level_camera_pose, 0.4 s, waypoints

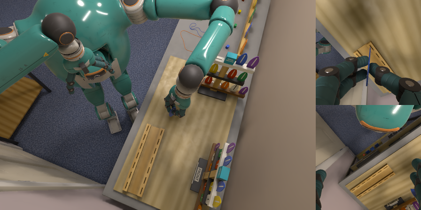R -229 605 337, 0 100 0, 82 0 57, 126, tips 0 -75 146, 12 74 147, -12 74 147. L 54 752 279, -16 98 -8, 54 2 -84, 0, tips 0 7 145, 12 -6 147, -12 -7 146. Base. Camera 985, -1 93 37, 100 1 0
R443651334500600500582500557126t500500500i500500500m500500500 L514688320484598492554502416000t500500500i500500500m500500500 B500500500

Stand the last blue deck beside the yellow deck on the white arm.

L538671343481598501513504401000t500488494i500510496m500509496
